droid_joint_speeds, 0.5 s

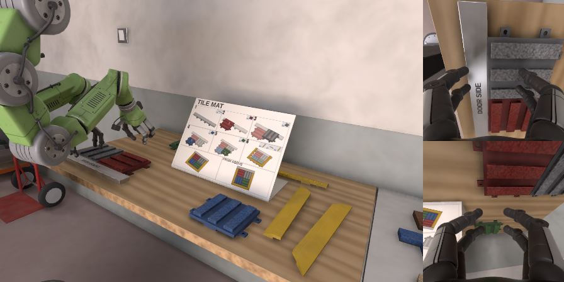R joints -15 -32 45 107 33 -105 -46, 468 -93 905, 51 14 -85, -11 99 10, 36, tips 19 -26 146, 18 25 146, -18 26 146, -18 -25 146. L joints -16 -24 32 108 58 -146 -105, 362 117 828, 5 -1 -100, 100 1 5, 88, tips 18 52 146, 18 -52 146, -18 -52 146, -18 52 147. Torso joints 712. Base. Camera -218 -864 1227, 80 52 -31, 56 -82 6

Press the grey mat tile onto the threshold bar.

[0.00, 0.00, 0.00, 0.00, 0.00, 0.00, 0.00, 0.72, 0.000, 0.000, 0.000, 0.000, 0.000, 0.000, 0.000, 0.000, 0.000, 0.000, 0.000, 0.000, 0.00, 0.04, -0.10, 0.01, -0.10, 0.13, -0.11, 0.30, 0.000, 0.000, 0.000, 0.000, 0.000, 0.000, 0.000, 0.000, 0.000, 0.000, 0.000, 0.000, 0.000, 0.000, 0.000, 0.000]
